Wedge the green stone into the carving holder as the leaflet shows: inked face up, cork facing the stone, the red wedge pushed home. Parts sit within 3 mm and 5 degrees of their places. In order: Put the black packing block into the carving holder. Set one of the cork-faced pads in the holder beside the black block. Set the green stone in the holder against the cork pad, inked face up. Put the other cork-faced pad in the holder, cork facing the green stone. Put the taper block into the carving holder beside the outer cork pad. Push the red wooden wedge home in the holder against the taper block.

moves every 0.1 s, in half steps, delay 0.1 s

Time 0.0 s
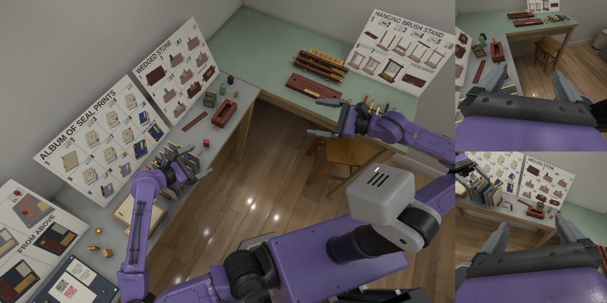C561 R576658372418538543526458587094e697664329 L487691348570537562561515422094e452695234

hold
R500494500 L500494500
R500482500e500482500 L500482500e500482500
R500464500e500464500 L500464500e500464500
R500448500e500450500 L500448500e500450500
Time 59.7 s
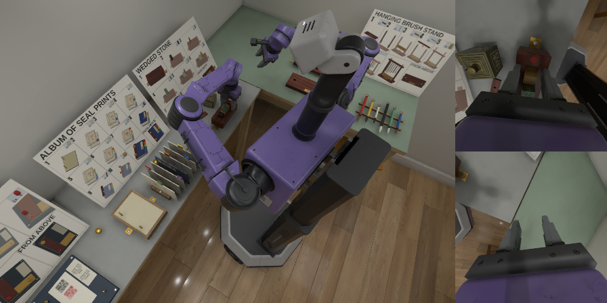C561 R545697482475588539483456588044e642659457 L510727438500600500587500451044e474651365

L481410482501496504500
L460396461503494509500
L440392441507490512500
R498498494499502503500 L426400427507488514500
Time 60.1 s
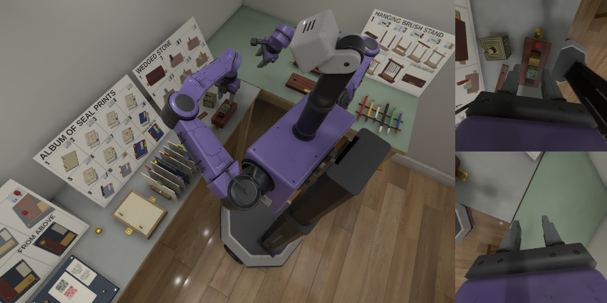C561 R545697482475588539483456588044e642659457 L504709433495600503589505454044e469639357

R486504473493516509500 L414418416509488514500
R469508445485532516500 L406438406507488514500
R451516412472552523500 L400460400507488514500
R435520385464568530500 L396478395507486514500
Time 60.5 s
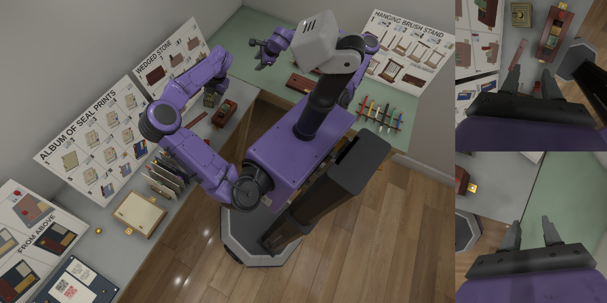C561 R538699471473590535509466594044e638653458 L485696414485598509591517463044e459630337

R427522371459578532500 L393492394509488514500
R427524363455582534500 L395498393509488514500
R427524363454582532500 L395500393509488514500
R427526363453582530500 L397500393507488514500
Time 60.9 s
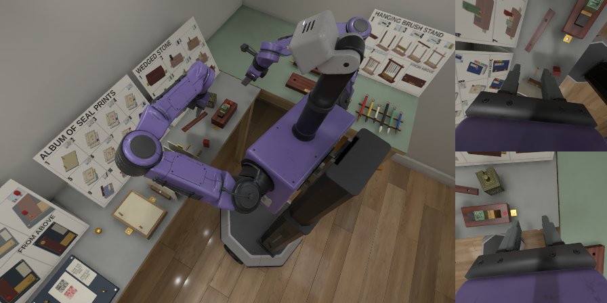C561 R526703450471592527555493583044e621641462 L468695398477596514592526470044e452630311

R425524364452582526500 L397500393507488512500
R424524362449584525500 L395500393509488512500
R424524362449584523500 L395500393509490512500
R426524361449584519500 L398502395509490512500
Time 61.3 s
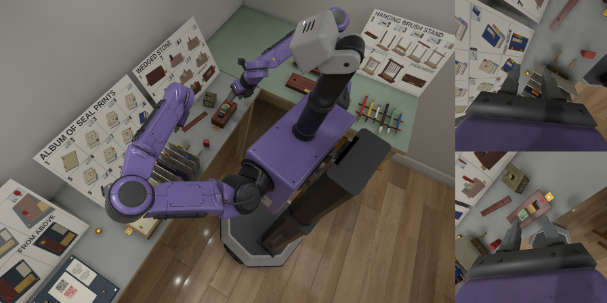C561 R512708425467593515588524541044e596637464 L448695378469593519591535479044e452638285

R425522364449584517500 L401504398509490512500
R425522365448584515500 L407510404508490510500
R426522367447582513500 L425514423508492510500
R431520374450576510500 L446516445505492509500
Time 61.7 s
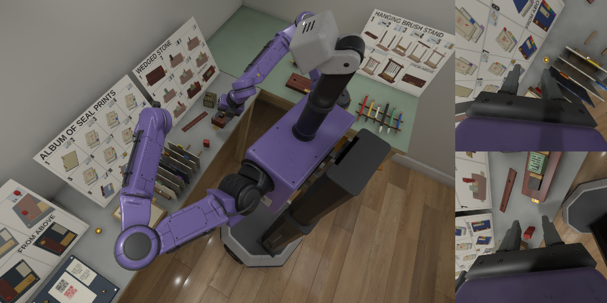C561 R498712400464593504591536481044e571643460 L431696361462590523590541486044e457655265

R444516399460562506500 L470512470503494508500
R461512427469546503500
R479506461482526502500
hold
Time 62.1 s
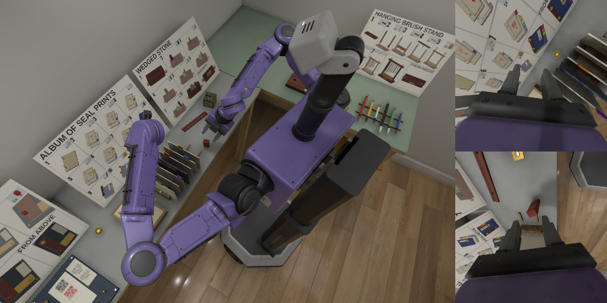C561 R490715385462592497578531446044e558650455 L427697358459588523589544489044e459660262

R497498497
hold
hold
R498508505506486487500
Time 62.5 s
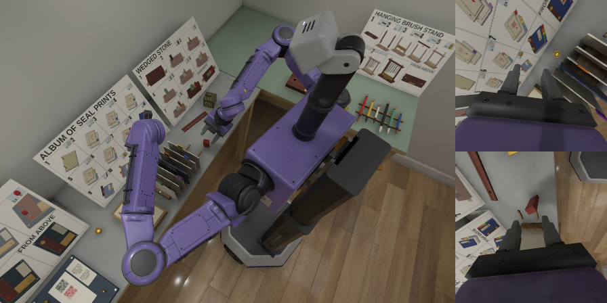C561 R489715385461592497577531445044e558650455 L427697358459588523589544489044e459660262

R495518510512470474500 L500500500
R491528516517452458500
R490532519518444449500
R491534516513450453500
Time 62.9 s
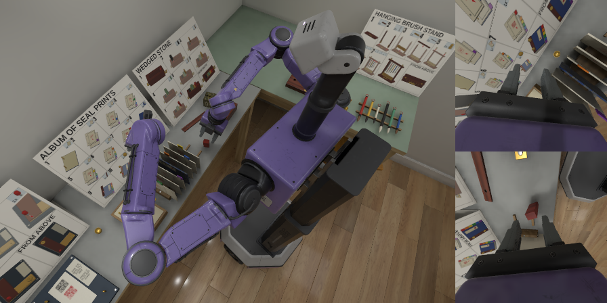C561 R488719387484599498594515469044e552649449 L427697358459588523589544489044e459660262

R493534511507462466500
R498538507502478482500
R499540504
R501528502
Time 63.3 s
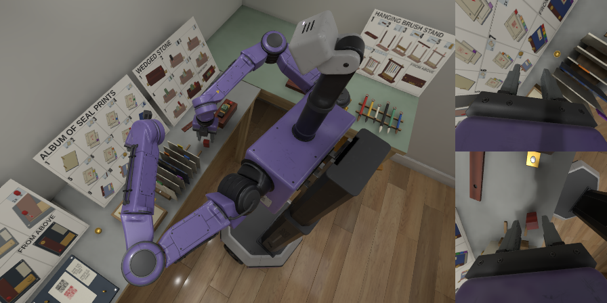C561 R487726389500600499599499486044e547651445 L427697357459588523589544489044e459660262

hold
hold
hold
hold
R500500500500500500460
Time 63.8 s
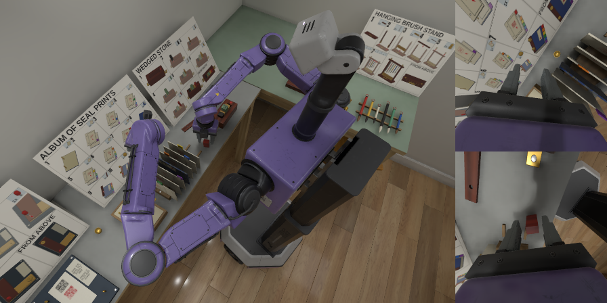C561 R487728389500600499599500486044e547652445 L427697357459588523589544489044e459660262

R500500500502500499460
R500500500502500499460
hold
R501486502
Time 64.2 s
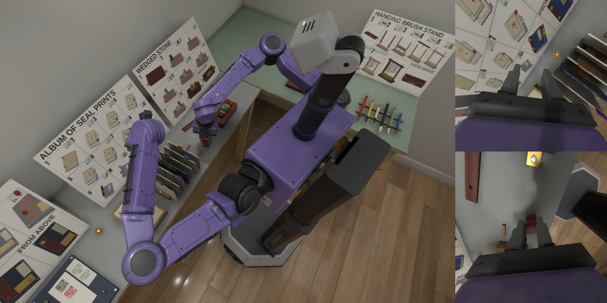C561 R487728389500600500599500486024e546651444 L427697357459588523589544489044e459660262

R501464504
R506438517498504513500
R514416539498512530500
R524408566498518548500
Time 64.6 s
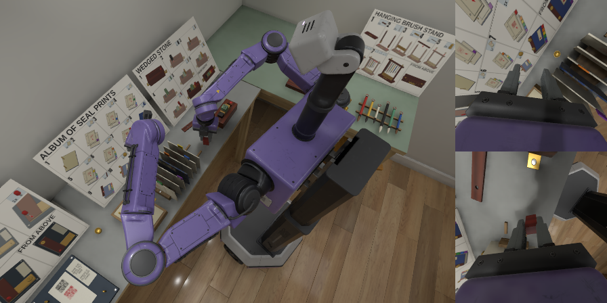C561 R488720391495600500599504485024e552647449 L427698357459588523589544489044e459660262

R532410586500520553500
R540424598502522546500
R546440609505522532500
R553464615505522515500
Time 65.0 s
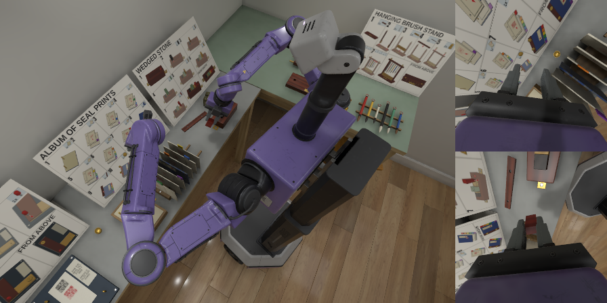C561 R494704407465594503590534472024e578642462 L428697358459588523589544489044e459660262

R559486621506522500500
R563504620505520485500
R565520613502520476500
R555528593496518472500
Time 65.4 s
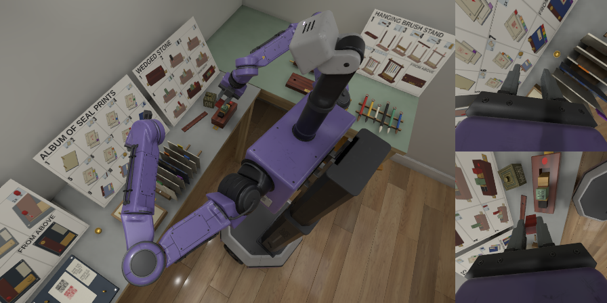C561 R505702428466593511585536462024e597643467 L427697358459588523589544489044e459660262

R541534566493516470500
R524528538494512477500
R511516517
R504506505498502494500
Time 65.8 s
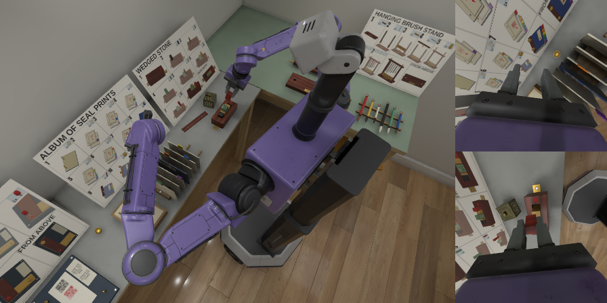C561 R512707439482598509586520453024e599645467 L427697358459588523589544489044e459660262

hold
hold
hold
R500518500
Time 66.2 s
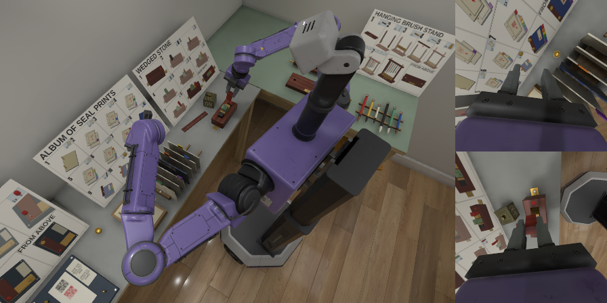C561 R513707440483598509586519452024e599645467 L427697358459588523589544489044e459660262

R500536500
R502546499499500498500
R503542501
R501532502499498498500
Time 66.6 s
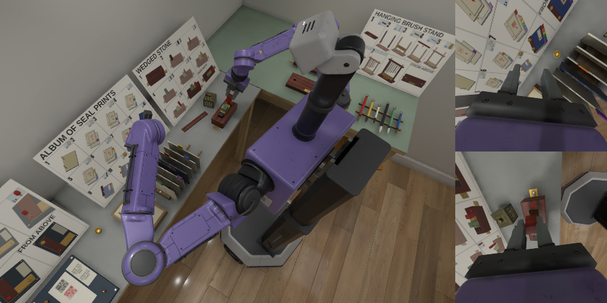C561 R513714440484598508586518452024e598647468 L427697358459588523589544489044e459660262

R500522500
R504512499
R505506496499500498500
R504504499498500494500
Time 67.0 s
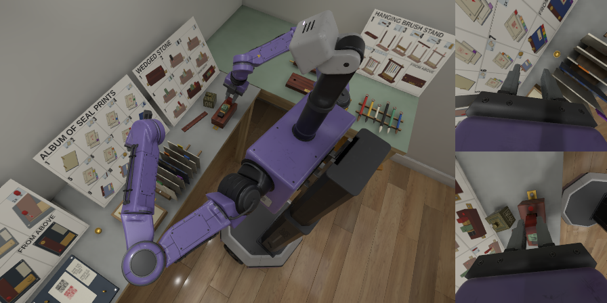C561 R513718440485598508586517453024e598648468 L427697358459588523589544489044e459660262

R500508500495500491500
R495514504490500484500
R494518506488500479500
R494524506491500480500
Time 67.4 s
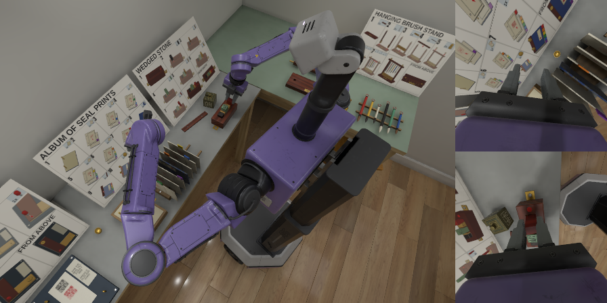C561 R512720440494600503588507452024e593649468 L427697358459588523589544489044e459660262

R496528506493500486500
R499528504
R501524502
R500516500
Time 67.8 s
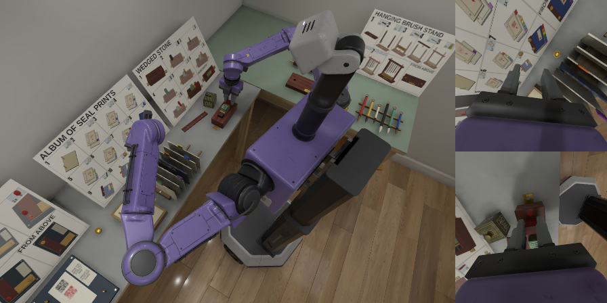C561 R512724441500600499588500452024e590650468 L427697358459588523589544489044e459660262

hold
hold
hold
R500502500
R500496500
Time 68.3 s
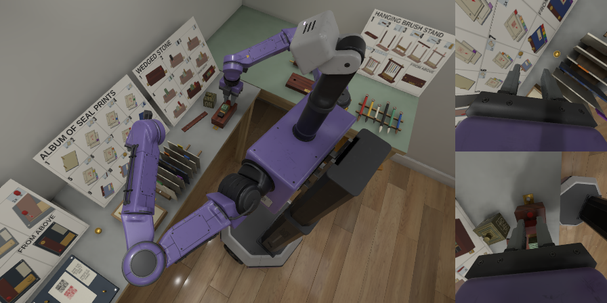C561 R512724441500600500588500452024e589650468 L428697357459588523589544489044e459660262

R500494500
hold
R500498500
R500502500
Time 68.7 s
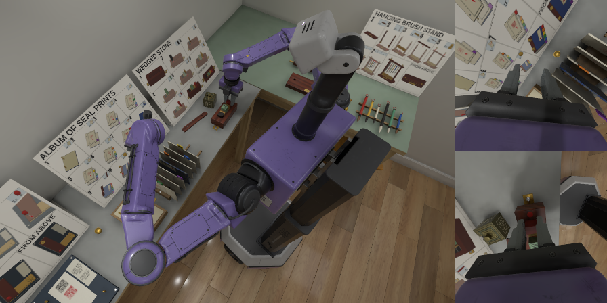C561 R512724441500600499588500452024e590650468 L427697358459588523589544489044e459660262

hold
hold
hold
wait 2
R500502500500500500520
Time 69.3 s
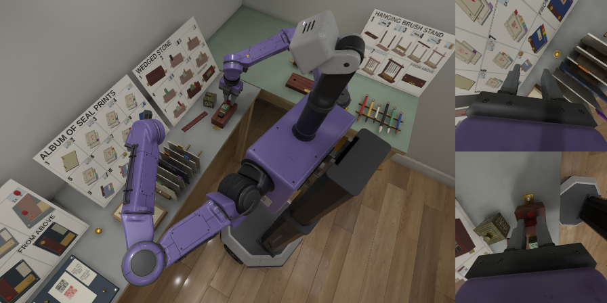C561 R512724441500600499588500452024e590650468 L427697358459588523589544489044e459660262

hold
hold
hold
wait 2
R500472500501498502500
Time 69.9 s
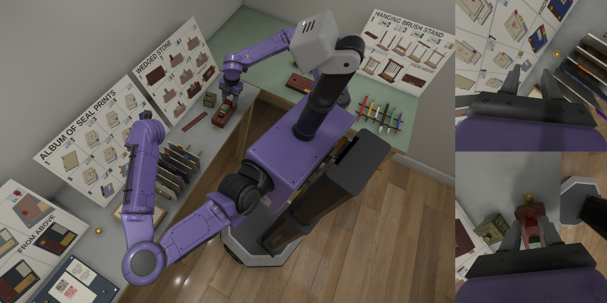C561 R512724441500600499588500452044e589650468 L427697358459588523589544489044e459660262

R500442500504494505500
R500404500511480517500
R501384497518468527500
R506378498526456537500
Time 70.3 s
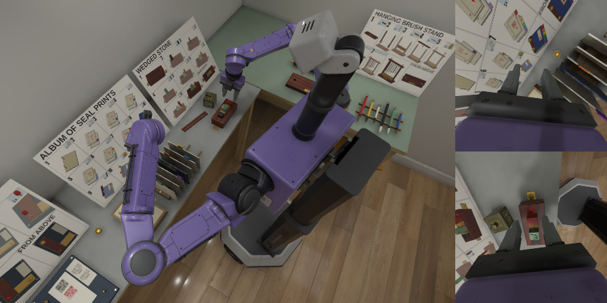C561 R512709441490599505592511462044e596644467 L427698358459588523589544489044e459660262

R509392497534450541500
R509426497532456535500
R507460495527466526500
R503486497514482514500
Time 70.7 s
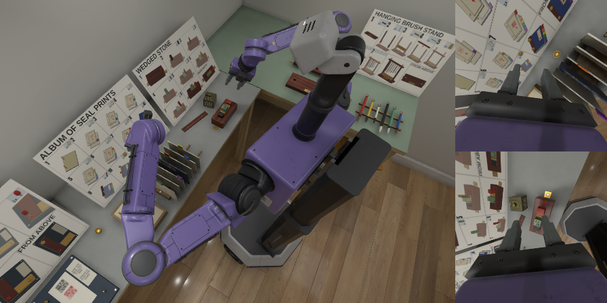C561 R513694440465592518593537493044e609641465 L428697357459588523589544489044e459660262

hold
R500500500
hold
hold
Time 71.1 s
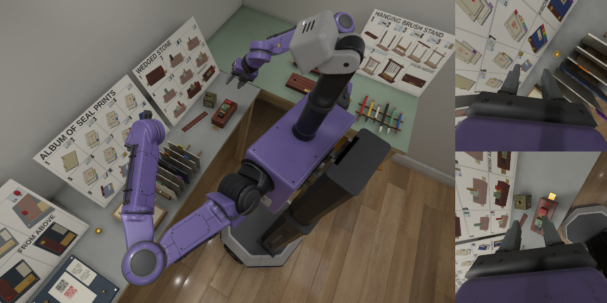C561 R514693440462591519592539497044e611642465 L427697358459588523589544489044e459660262

hold
hold
hold
hold
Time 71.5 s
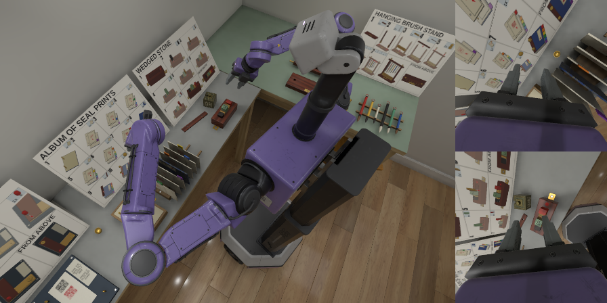C561 R514693440462591519592539497044e611642465 L427697358459588523589544489044e459660262

hold
hold
hold
hold
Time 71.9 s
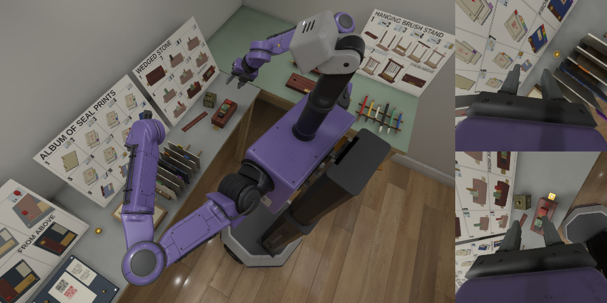C561 R514693440462591519592539497044e610642465 L427697358459588523589544489044e459660262

done
